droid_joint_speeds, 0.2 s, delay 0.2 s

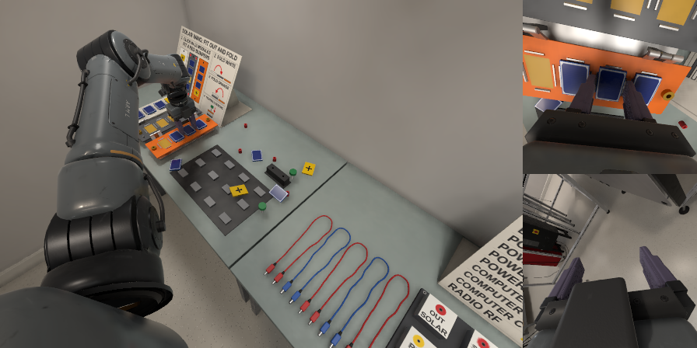R joints -55 56 -92 135 -72 -93 13, -416 -257 949, -78 -20 -59, 15 86 -49, 94. L joints -4 105 -62 56 -34 46 6, 133 863 835, 0 0 -100, 91 41 0, 46. Torso joints 335. Base. Head 72 52. Camera 184 72 1462, 20 59 -78, 95 -32 0

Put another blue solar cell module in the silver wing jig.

[0.01, 0.00, -0.02, 0.00, -0.02, 0.00, 0.04, 0.00, 0.60, 0.54, -0.61, 0.88, 0.23, -0.24, -0.25, 0.46, 0.000, 0.000, 0.000, 0.00, 0.00, 0.00]
